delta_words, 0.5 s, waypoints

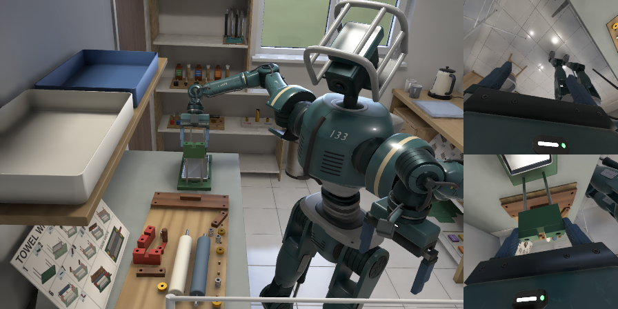R -118 683 1367, 2 84 -55, 100 0 3, 84. L 323 517 554, 0 100 0, -53 0 85, 110. Base. Camera 887, 2 47 88, 100 -4 0

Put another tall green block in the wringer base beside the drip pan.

R left 1 down 92 away 1 tipaway 0 close 10 L away 1
